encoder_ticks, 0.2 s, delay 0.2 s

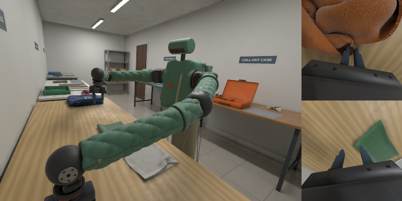R joints 81 62 -77 119 88 -97 10, 673 -315 982, 0 0 -100, -72 69 0, 45. L joints 84 22 -97 37 94 -79 92, 1077 308 815, 0 0 -100, -97 24 0, 14. Torso joints 629. Base. Camera 1166 644 1264, -72 -65 -24, -68 74 6
2966,2753,1177,3398,3049,949,2160,45,3003,2294,941,2474,3118,1149,3092,14,629,0,0,2048

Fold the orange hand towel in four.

2966,2753,1177,3398,3049,949,2160,45,3000,2276,942,2440,3118,1144,3079,3,629,0,0,2048
